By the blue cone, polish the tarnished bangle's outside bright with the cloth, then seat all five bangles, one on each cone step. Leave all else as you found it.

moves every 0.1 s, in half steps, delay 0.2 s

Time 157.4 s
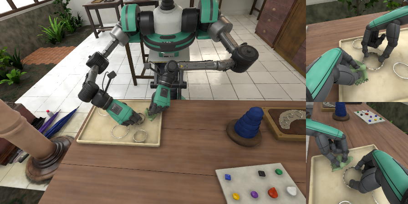C545 R469621348539587531561501421017t515525625i515569626m507543574r490540566l479539559e407596432 L485625353450587500500500600000t514457623i516441625m507455562r490457556l478458551e593587394

R501508506498584500500 L501500474500518500500
R503510506498572498500 L500500478500514500500
R502510504500558498500 L498500482500510500500
R500508502500534498500 L497500490500506500500
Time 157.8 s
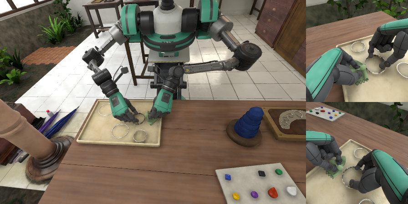C545 R469623348549587502504500400016t515525625i515569626m507543574r490540566l479539559e399596444 L485625347451587507514500599000t515457623i516441625m507455562r490457556l478458551e594586394

hold
hold
hold
hold
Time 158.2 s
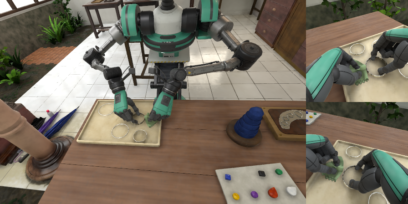C545 R469624348549587492483500401016t515525625i515569626m507543574r490540566l479539559e399597445 L485625346451587509517500598000t515457623i516441625m507455562r490457556l478458551e594585393

hold
L502500502
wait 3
R510500501 L492502499500502500500
R520502502 L482504498
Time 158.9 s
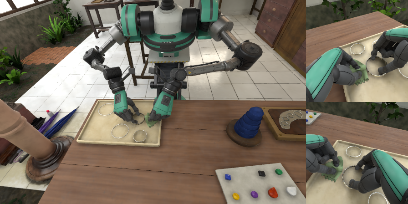C545 R469624348549587492483500401016t515525625i515569626m507543574r490540566l479539559e399597445 L485625346451587509517500598000t515457623i516441625m507455562r490457556l478458551e594585393

R516502500 L480504500
R506500501500498500500 L482502506500498500500
R502500502500484500500 L489502515500492500500e492502497
R500502500500470500500 L494502525500482500500e494504501
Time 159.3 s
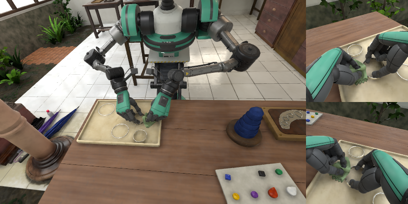C545 R472624348549587492484500401016t515525625i515569626m507543574r490540566l479539559e401598444 L482625346451587509518500598000t515457623i516441625m507455562r490457556l478458551e591586393

R500502500502464500500t500499500 L495502535500472500500e488512501
R500502500500464500500t500498500 L492502543500464500500e476520500
R502504500500476500500 L481502550500454500500e451526495
R500506500i499502500 L474500545500452502500e435524495
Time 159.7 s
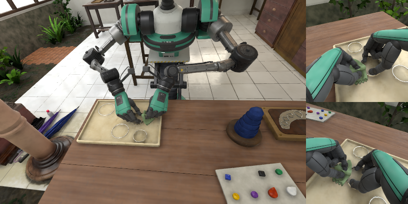C545 R472625349549587503507500400013t515527624i515567625m507543574r490540566l479539559e400596442 L481626352450587500500500600000t515457623i516441625m507455562r490457556l478458551e589588393

Rt501496500i499503500 L489500513500486500500
L511502475500528500500
Rt501495501i499504500 L521502448500552500500
Rt501494501 L514504436500558500500
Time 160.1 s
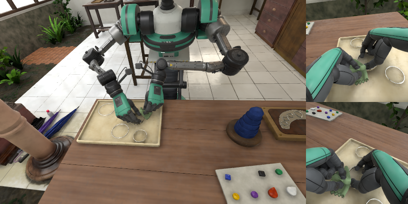C545 R471625349549587505511500401012t515528623i515567625m507543574r490540566l479539559e400596442 L479626355451587495490500599000t515457623i516442625m507455562r490457556l478458551e585590392

Rt501493501 L495504434500560498500
Ri500505501 L486504441500550500500e488468485
Rt501493502 L496502484500512500500e499484494
Rt500492502i499506501 L509502533500470500500e513510507
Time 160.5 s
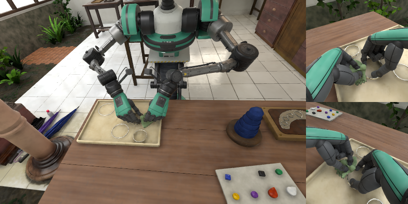C545 R472625349549587505511500401013t515527623i515566624m507543574r490540566l479539559e400596442 L479625343453587515529500596000t515457624i516442625m507455562r490457556l478458551e589584391

Ri499507501 L508502561500448502500e505526510
Ri499508501 L499502566498442502500e478530504
L482500560498440500500e447530497
Rt499492501i499509502 L473500549500448500500e433526495
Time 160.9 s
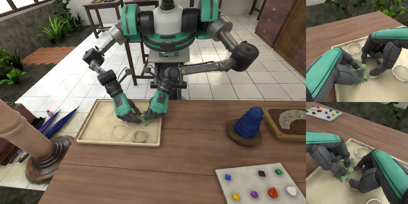C545 R472625349549587505511500401014t516526624i515566624m507543574r490540566l479539559e400596442 L481626351450587501501500600000t515457623i516441625m507455562r490457556l478458551e589587392

L489500513500488500500e482506498
Ri499509502 L512502475500530500500e539486504
Rt500491501i498509501 L521502448502552500500e557474504
L514502436502558500500e540470500
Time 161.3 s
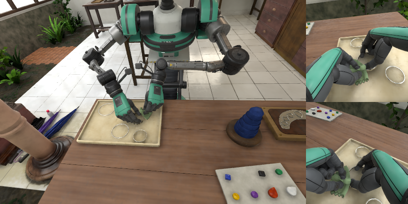C545 R471625349549587505511499401014t515527624i515568626m507543574r490540566l479539559e400596442 L479626355451587495490500600000t515457624i516442625m507455562r490457556l478458551e585588392

Rt501490501i499509501 L495504432500558500500e511470493
Rt501489501 L484502441500550500500
L495502486500512500500
Rt500489501i499510501 L509502533500470502500
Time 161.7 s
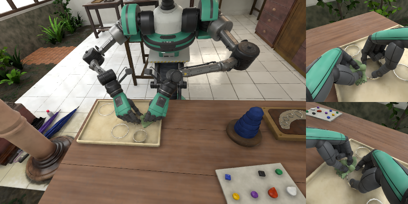C545 R472625349549587505511499401014t515526624i515568625m507543574r490540566l479539559e400596442 L479625343453587515529499596000t515457624i516442625m507455562r490457556l478458551e589582391

L510502563498446502500
Ri498511501 L499502566498442502500e478528502
R502506502 L480500560500442500500e447526493
Rt499489501i498511501 L473500547500448500500e433522491
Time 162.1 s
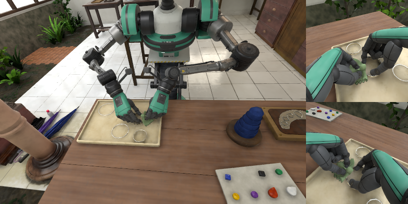C545 R472625349549587505511499401015t515526624i515567625m507543574r490540566l479539559e400596442 L480626353450587498496500600000t515457623i516441625m507455562r490457556l478458551e589586392

L489500513500486500500
Rt500488501i498512501 L512500475500528500500
L521502448500552500500
L514502436500558500500
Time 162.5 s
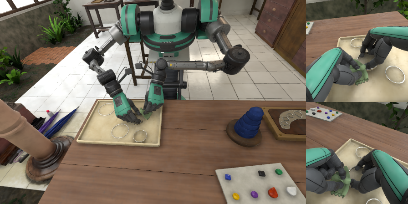C545 R471624349549587505511499401015t515527624i515569626m507543574r490540566l479539559e400596442 L479626355451587496490500600000t515457623i516442625m507455562r490457556l478458551e585588391

Rt500487501 L495504432500558500500e511466493
Rt500486501i499510500 L482502438500554502500
L484502459498534502500
hold
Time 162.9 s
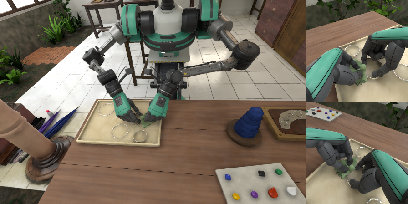C545 R472624349549587505511499401016t515525624i515568625m507543574r490540566l479539559e400596442 L479625341453587517533499594000t515457623i516441625m507455562r490457556l478458551e589581390

Ri499511501
Rt499487502
L501502506500496500500
Ri499512502 L509504527502478498500
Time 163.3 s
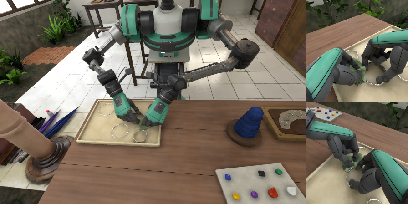C545 R472624349549587505511500401016t516525624i515568625m507543574r490540566l479539559e400596442 L479625340453587517535500594000t515457623i516441625m507455562r490457556l478458551e588581390

L515504553502456498500
L511502567500444500500
Rt498488501 L497500569498442502500e480526502
L482500560498442502500i502510497e447524493
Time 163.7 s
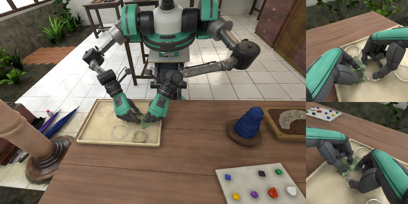C545 R472624349549587505511499401016t516524625i515568625m507543574r490540566l479539559e400596442 L481626348451587506511500599000t515457623i516441625m507455562r490457556l478458551e590584392

L473500549500448500500e433522491
L487500515500486500500e476508498
Ri499513502 L510500477500526500500e533488505
Ri498512501 L521502450500548500500e555476506
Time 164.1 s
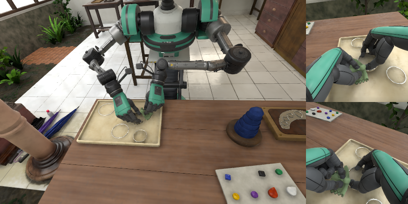C545 R471624349549587505511499401016t514525625i515569626m507543574r490540566l479539559e400596442 L478626356451587493485500599000t515457623i516442625m507455562r490457556l478458551e582588391

L514502440500552500500e543474504
Rt500487501 L498502436500554500500e516474496
L488502441500550500500e495476490
R504508502 L493500471498524502500e495488494
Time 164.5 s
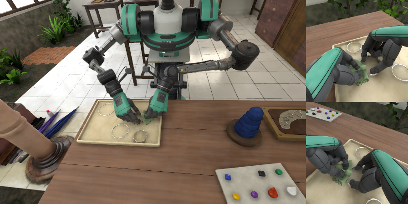C545 R472624349549587505511499401016t514525625i515569626m507543574r490540566l479539559e400596442 L480626346452587509518499598000t516458624i516442625m507455562r490457556l478458551e590582391

R504506502502496500500t501487501 L502500504498496502500
R504504502502482500500 L509502527500478500500
R502504502502464500500 L508502535500472500500
R502506502502446502500t500488500 L504500542500466500500
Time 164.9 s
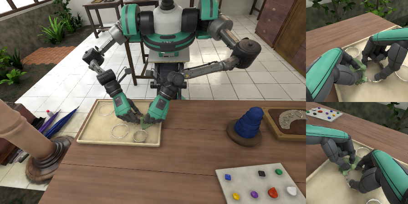C545 R472624349549587508516500401017t515524625i515569626m507543574r490540566l479539559e400596441 L481625345451587511522500598000t515457624i516441625m507455562r490457556l478458551e591581391

R502506502502434502500t499489500 L498500544500464500500
R502506504502424500500 L490500543500464500500
R502506504502420500500t499491501 L484500540500464500500e461514494
R504506504502422500500t499492501 L481500534500466500500e453512493
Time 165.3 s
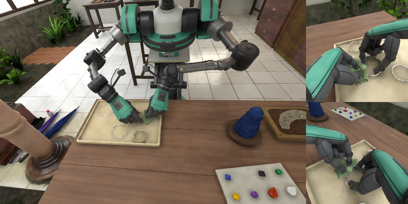C545 R471624350541587528557500418019t516522624i515569626m507543574r490540566l479539559e406596432 L481626352450587499498500600000t515457624i516441625m507455562r490457556l478458551e589585392

R504506504502426500500t499493501 L479500528498468502500e451512493
R502506504502436500500 L478500522498478502500e457512496
R502506504502450502500t499494501i500511501 L482498516500488500500
R502506500502470502500t499495501 L493498515500494500500
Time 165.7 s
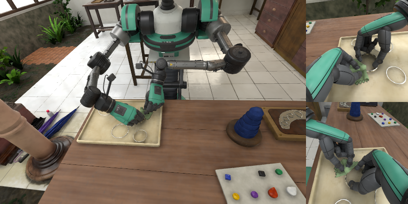C545 R470624350522587544590499456020t515522624i515569626m507543574r490540566l479539559e418592418 L477626358451587489477500597000t515457624i516441625m507455562r490457556l478458551e580588390

R500506496 L506496516
R497506490t499496500 L515496513
R495504488 L519496506500502500500
R497504492t499497500i498508500 L514498501
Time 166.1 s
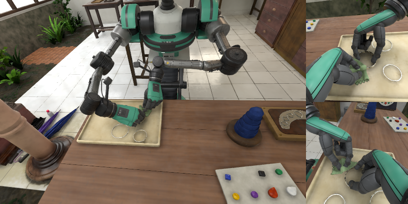C545 R470624349516587547595499468020t515523625i516572626m507543574r490540566l479539559e424590413 L478625361452587487475500597000t515457624i516441625m507455562r490457556l478458551e580588391

Ri498506500
Ri498505500
Rt498497501i498503500
hold
R498498498t498498501i499501500 L506500497500504500500
